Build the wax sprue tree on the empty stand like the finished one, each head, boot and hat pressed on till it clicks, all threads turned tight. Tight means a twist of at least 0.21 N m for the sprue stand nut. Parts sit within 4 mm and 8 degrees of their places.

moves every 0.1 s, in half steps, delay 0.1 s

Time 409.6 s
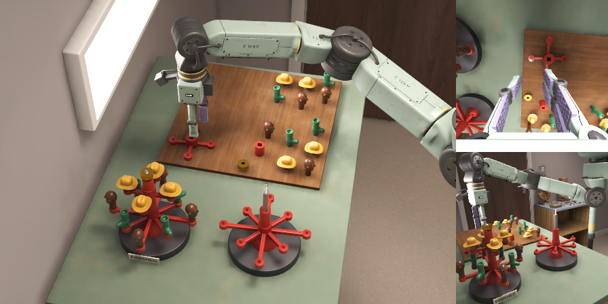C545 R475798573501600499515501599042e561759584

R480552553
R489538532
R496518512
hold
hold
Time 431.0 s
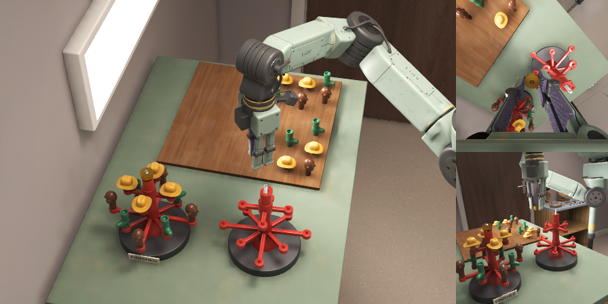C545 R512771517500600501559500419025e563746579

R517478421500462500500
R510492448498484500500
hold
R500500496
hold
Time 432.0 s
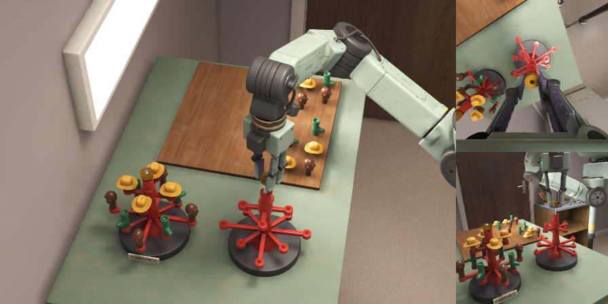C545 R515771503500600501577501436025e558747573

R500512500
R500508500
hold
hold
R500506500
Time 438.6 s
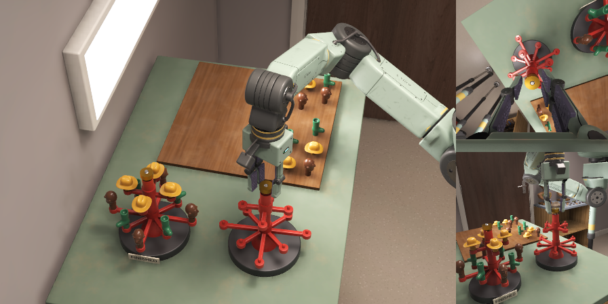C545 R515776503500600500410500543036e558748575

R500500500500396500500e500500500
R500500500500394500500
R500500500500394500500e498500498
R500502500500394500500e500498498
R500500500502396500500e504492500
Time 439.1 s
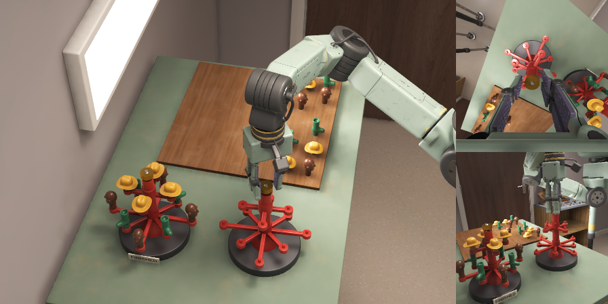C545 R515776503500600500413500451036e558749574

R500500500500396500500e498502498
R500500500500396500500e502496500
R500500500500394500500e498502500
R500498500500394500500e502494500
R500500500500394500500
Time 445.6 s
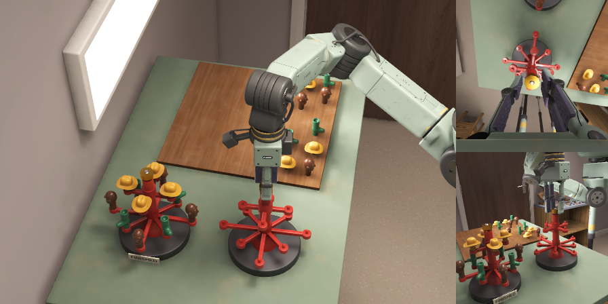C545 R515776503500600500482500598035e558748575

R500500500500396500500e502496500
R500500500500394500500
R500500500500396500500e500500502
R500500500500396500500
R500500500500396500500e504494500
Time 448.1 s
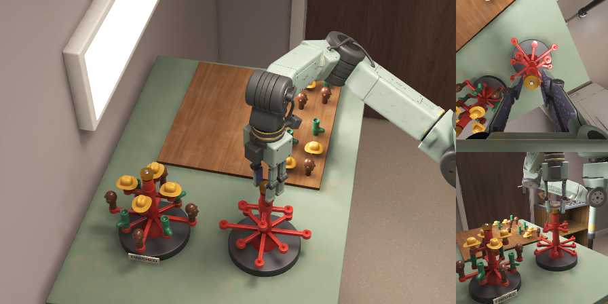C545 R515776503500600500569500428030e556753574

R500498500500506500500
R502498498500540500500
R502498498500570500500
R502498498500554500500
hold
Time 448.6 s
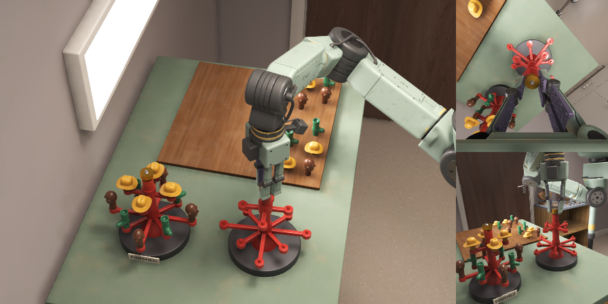C545 R515776503500600500542500409025e557750574

R502498498500504500500
hold
R502498498500508500500
R502498498500544500500
R502498498500582500500e520464501
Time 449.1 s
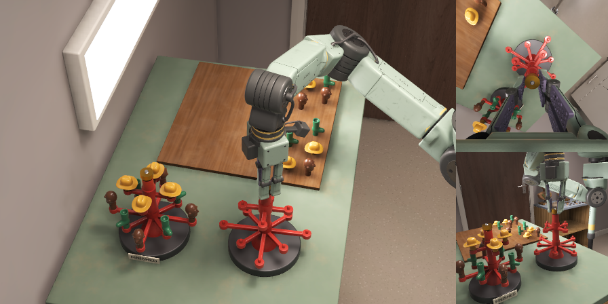C545 R515776503500600500528500404025e558748575

R502498498500602500500
R500498498500608500500
R500498498500606500500
R500498498500608500500e510482498
R500498498500606500500e498502500
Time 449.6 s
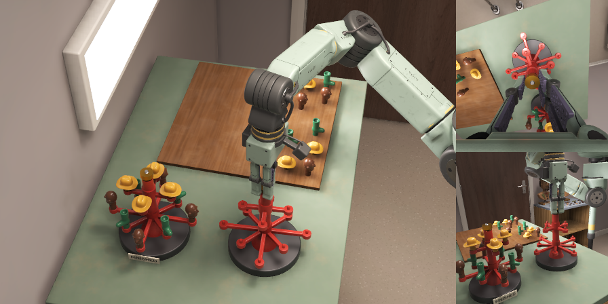C545 R515776503500600500438500421025e563740575

R500498498500604500500e500500500
R500498498500606500500e502498500
R500498498500606500500e502496500
R500498498500606502500e498504500
R500498498500606502500e502498500
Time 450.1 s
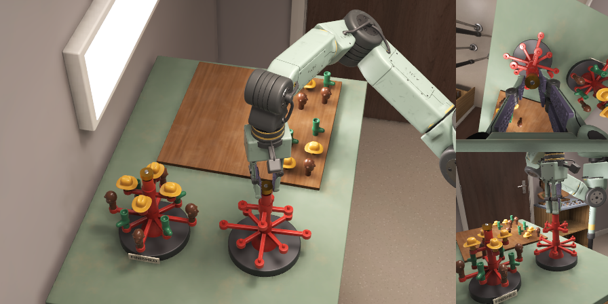C545 R515776503500600500400500506025e563740575

R500498500500606500500e500500500
R500500500500606500500e502496500
R500500500500606500500e500502500
R500500500500604500500e496506500
R500500500500604500500e500500500
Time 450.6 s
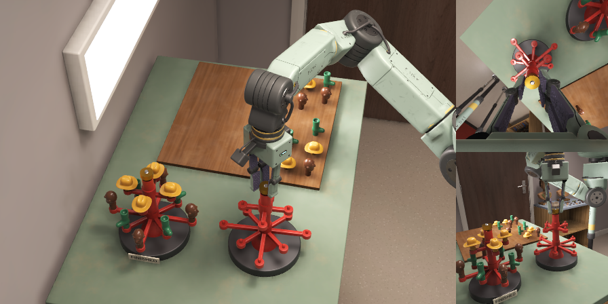C545 R515776503500600500448500586025e563740575

R500500500500604500500e500498500
R500500500500606500500e502496500
R500500500500606500500e498504500
R500500500500606500500e502496498
R500500500500606500500e500500500
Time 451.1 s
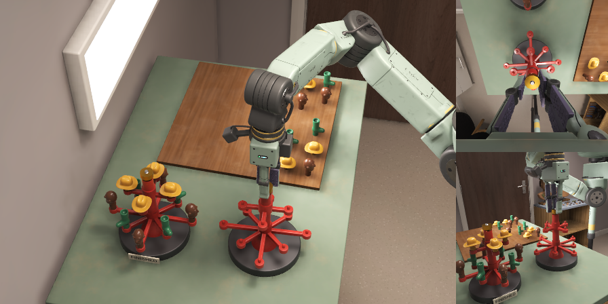C545 R515776503500600500541500591025e563740575

R500500500500606500500e500500500
R502500500500608500500e498504500
R502500500500608500500e502496500
R502500500500606500500e500498500
R502500500500604500500
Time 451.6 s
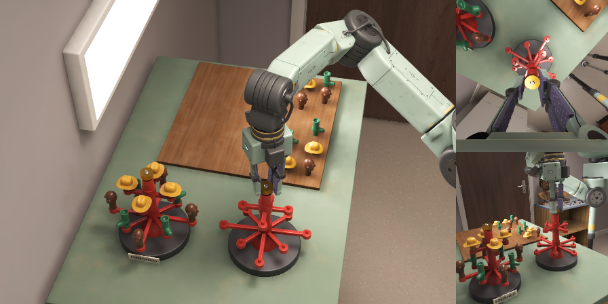C545 R515776503500600500598500518025e563740575

R502500500500596500500e518472497
R502500500500564500500
R502500500500526500500
hold
hold
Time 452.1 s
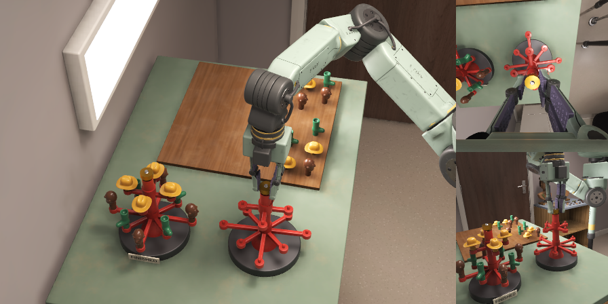C545 R515776503500600500596500471025e566736574

R502500500500498500511
hold
hold
R500500500
R498500500500492500500
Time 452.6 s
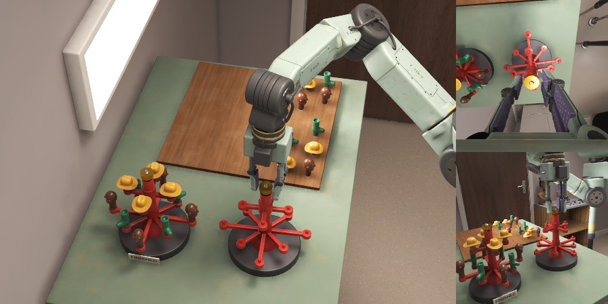C545 R515776503500600500596500472036e566736575

R500500500500458500500
R500500500500420500500
R500500498500398500500e472544503
R500500500502394500500
R500500500502396500500
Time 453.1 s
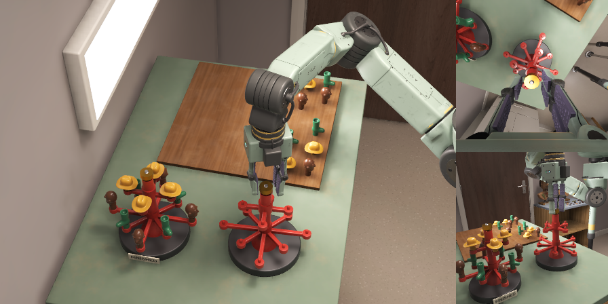C545 R515776503500600500593500538036e561744575

R500500500500394500500
R500500500500394500500e486522497
R500500500500394500500e492512498
R500500500500396500500e500500500
R500500500500394500500e500500500
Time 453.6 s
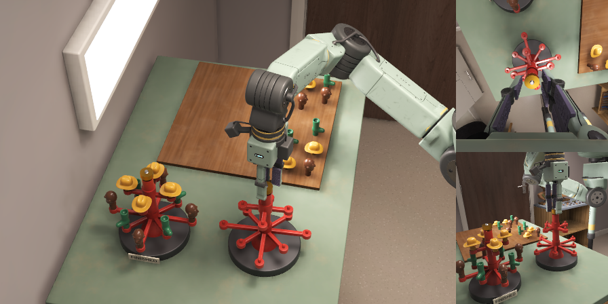C545 R515776503500600500521500598036e558748575

R500500500500396500500e502496500
R500500500500394500500e500500500
R500500500500396500500e502498500
R500500500500394500500e498500498
R500500500500394500500e496504498
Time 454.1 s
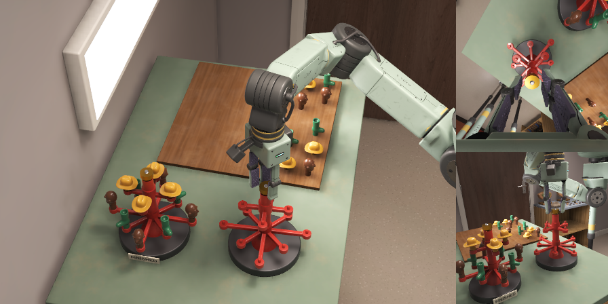C545 R515776503500600500433500574036e558748575

R500500500500394500500e498502500
R500500500500396500500e498504500
R500500500500394500500e502496500
R500500500500394500500e500500500
R500500500500394500500e502496500
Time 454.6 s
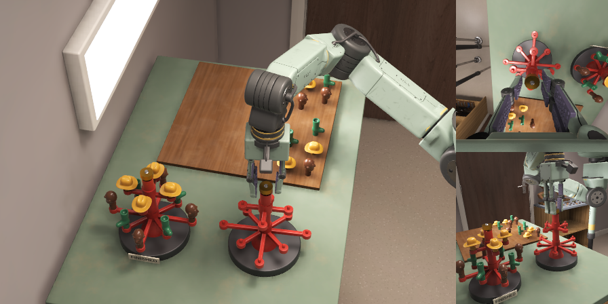C545 R515776503500600500401500488036e558749575

R500500500500394500500e498504500
R500500500500396500500e502496500
R500500500500392500500e500500500
R500500500500392500500e502496500
R500500500500396500500e500502500
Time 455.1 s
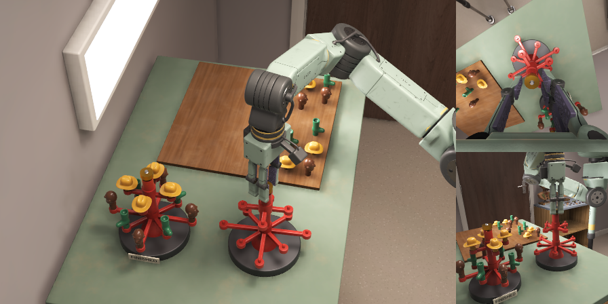C545 R515776503500600500455500411036e558748575

R500500500500398500500e502496500
R500500500500396500500
R500500500500392500500e500500500
R500502500500392500500
R500500500500402500500e492514498
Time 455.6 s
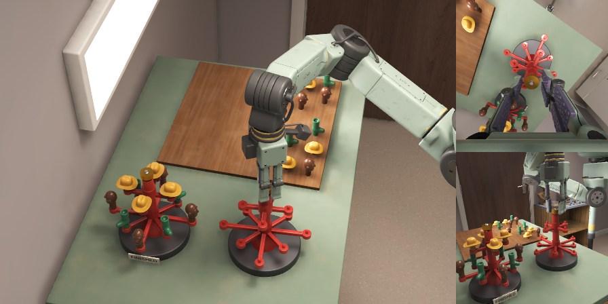C545 R515776503500600500546500411036e558749575

R500500500500436500500
hold
R500500500500496500500
hold
hold
R500498500500500500464
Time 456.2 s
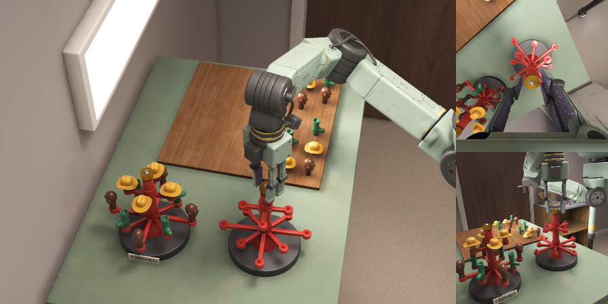C545 R515776503500600500569500428036e556751574

hold
hold
R502500500500508500500
R502500500500544500500
R502500500500582500500
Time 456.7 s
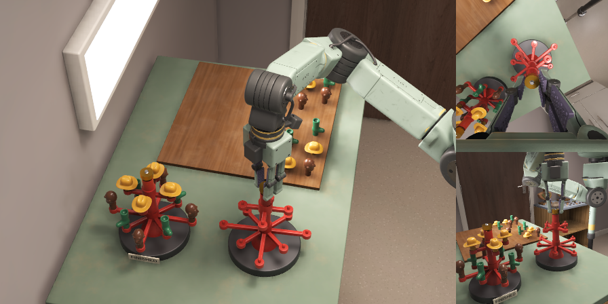C545 R515776503500600500560500420025e557750574

R500500500500602500500
R500500500500604500500
R500500500500606500500
R500500500500606500500
R500500500500606500500e512480498
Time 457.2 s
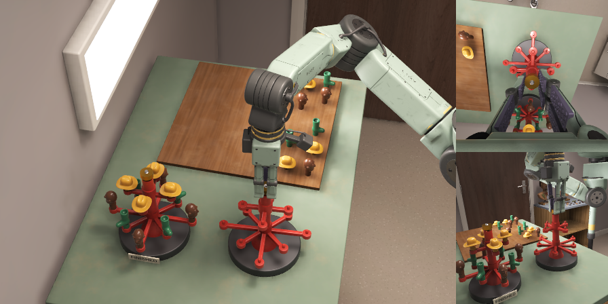C545 R515776503500600500470500405025e563741575

R500500500500604500500e504490498
R500500500500606500500e500500500
R500500500500604500500e496504500
R500500500500606500500e498502500
R500500500500606500500e500500500
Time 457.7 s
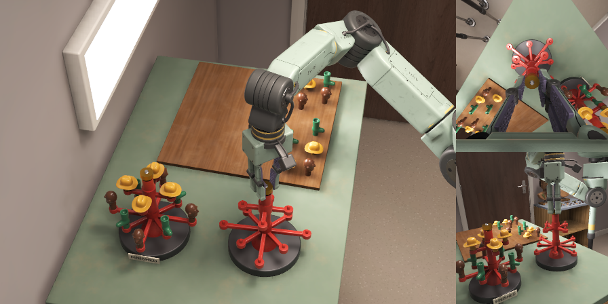C545 R515776503500600500405500469025e563740575

R500500500500606500500e504496500
R500500500500606500500e502498500
R502500500500604500500e502496500
R502500500500608500500e496504500
R502500500500606500500e498502500
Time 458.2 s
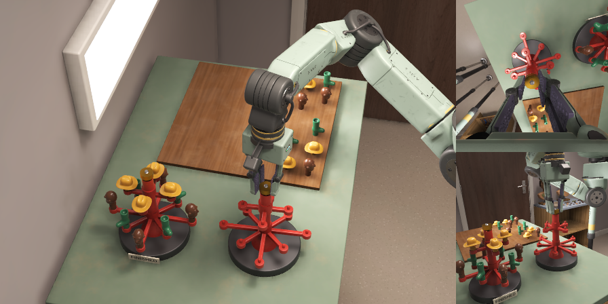C545 R515776503500600500421500561025e563740575

R500500500500604500500e498504500
R500500500500604500500e502498500
R502500500500604500500e500500500
R502500500500606500500e504494500
R502500500500606500500e502498500
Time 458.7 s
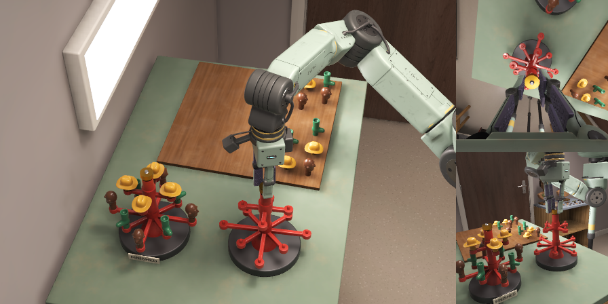C545 R515776503500600500504500600025e563740575

R502500500500604500500e498504500
R502500500500606500500e500502500
R502500498500604500500e496506500
R500500498500604500500e502496500
R500500500500604500500e500500500
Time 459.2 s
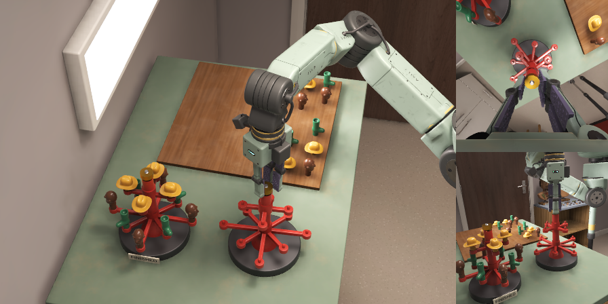C545 R515776503500600500584500555025e563740575

R502500500500606500500e506492500
R502500500500606500500
R502500498500598500500
R500500498500562500500
hold
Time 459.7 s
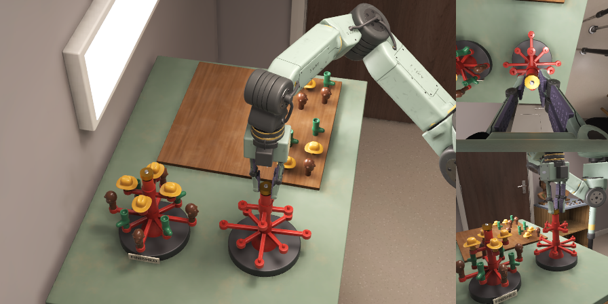C545 R515776503500600500597500474025e567734574

hold
hold
R500500500500500500511
hold
hold
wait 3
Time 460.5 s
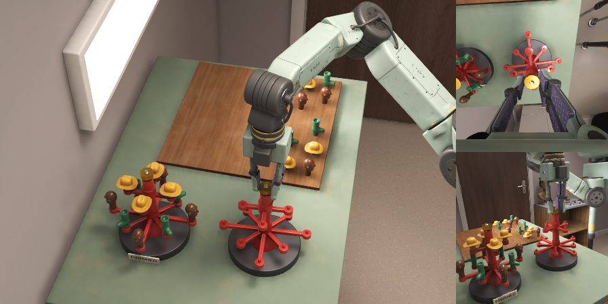C545 R515776503500600500596500472035e567734574

hold
hold
R500500500500476500500e490516504
R500500500500434500500
R500500500500404500500
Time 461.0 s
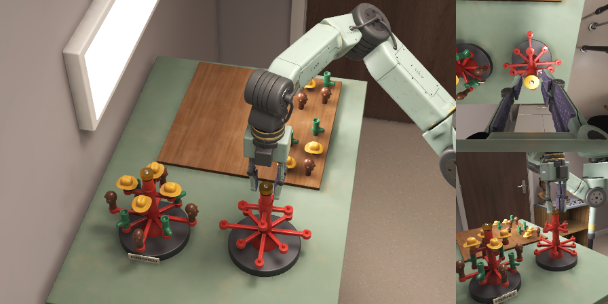C545 R515776503500600500600500494036e565737575

R500500498500394500500
R500500500500394500500e472544501
R500502500500390500500
R500502500500392500500
R500500500502394500500e490516498
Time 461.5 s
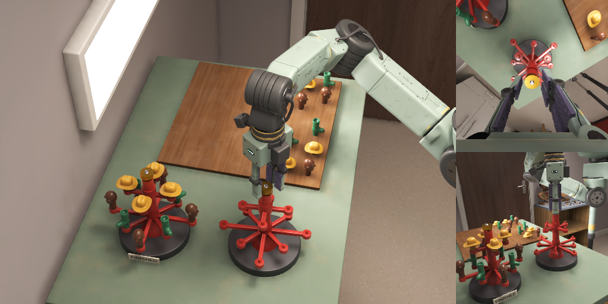C545 R515776503500600500561500579036e559748575

R500500500500394500500e494508498
R502500500500392500500e502496500
R500500500500392500500
R500500500500394500500e502496500
R500500500500392500500e500498500
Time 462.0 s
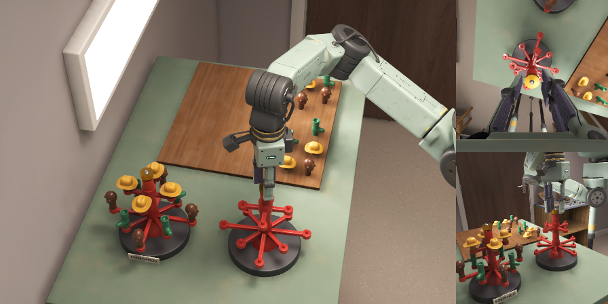C545 R515776503500600500468500595036e558749575

R500498500500394500500e504494502
R500500500500392500500e498504500
R500500500500392500500e502496500
R500500500500416500500e504494500
R500500500500456500500
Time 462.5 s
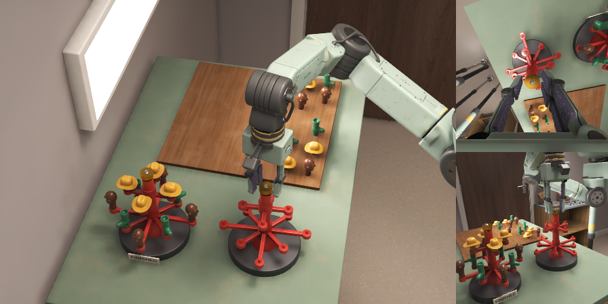C545 R515776503500600500405500532036e559748575

hold
R500500500500500500500
hold
R500500500500500500464
hold
hold
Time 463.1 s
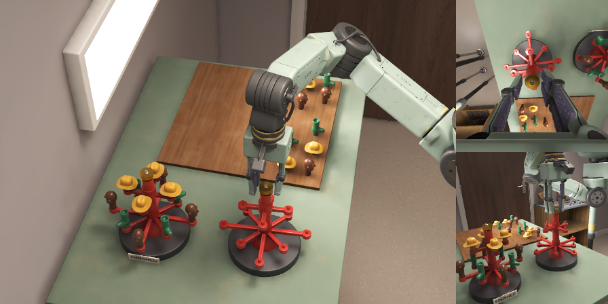C545 R515776503500600500404500527035e559748575

hold
hold
hold
hold
hold
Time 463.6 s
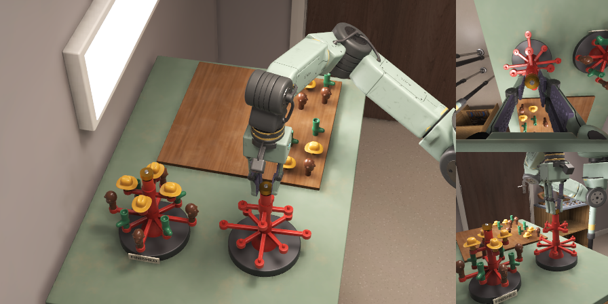C545 R515776503500600500404500527025e559748575

R502500500500524500500
R502500500500564500500
R502500500500596500500
R500500500500606500500
R500500500500606500500e518470499
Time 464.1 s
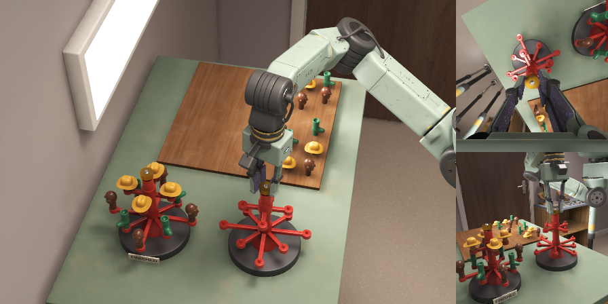C545 R515776503500600500429500570025e562742575

R502500500500608500500e508486500
R502500500500610500500e498502500
R502500500500608500500e502498500
R502500500500606500500e500500500
R502500500500606500500e502496500
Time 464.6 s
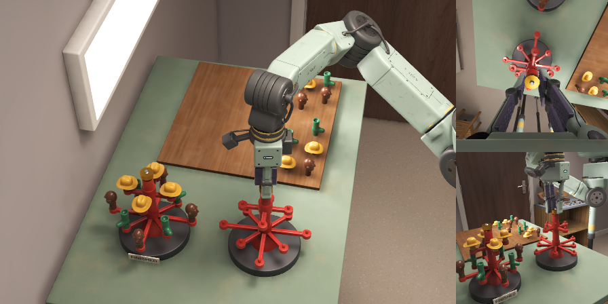C545 R515776503500600500518500598025e563740575

R502500498500606500500e498504500
R502500498500610500500e498504500
R500500500500586500500e492512500
R500500500500544500500
hold
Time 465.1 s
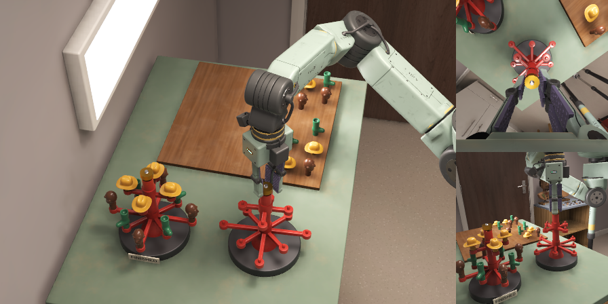C545 R515776503500600500585500552025e562742575

hold
R500500500500502500511
hold
hold
hold
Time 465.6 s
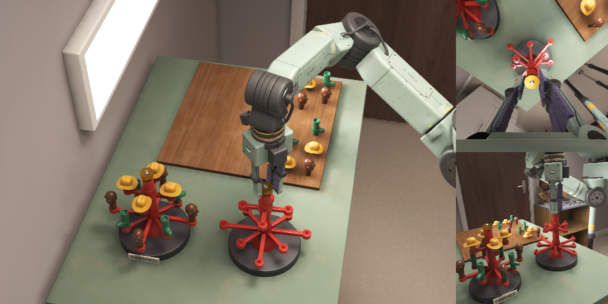C545 R515776503500600500586500551033e563741575

R500496500
R502478508500502500500
R503460522
R506464556500506500500
R509480590500510500500
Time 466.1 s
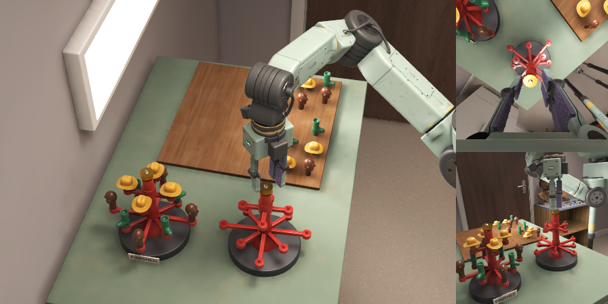C545 R516771506500600500587500550036e566739577

R512496611500514500500e552516568
R512508611500516500500
R510518608500518500500
R510522610500520500500
R512526611500520498500
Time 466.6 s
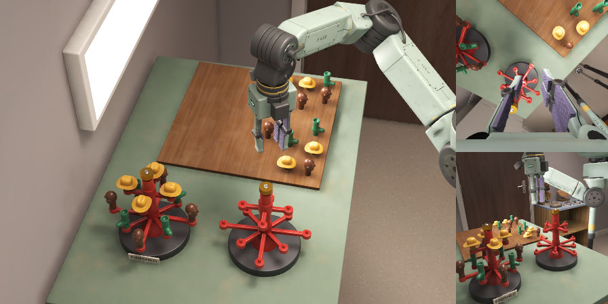C545 R518772534499600500593501536036e581744595

R512528607502520498500e554528548
R510530604502520500500e550530542
R510530606502522500500e557524538
R510532606500522500500e569500529
R510534606500522500500e567496522
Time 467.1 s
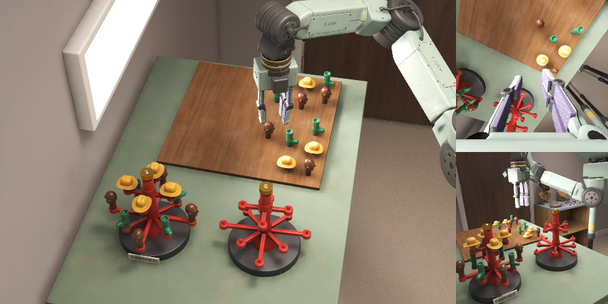C545 R521780563500600500598500518036e597750605

R512534607502522500500e555510522
R512536605502520500500
R510540604500520500500
R510540604500520500500
R510542600502518500500
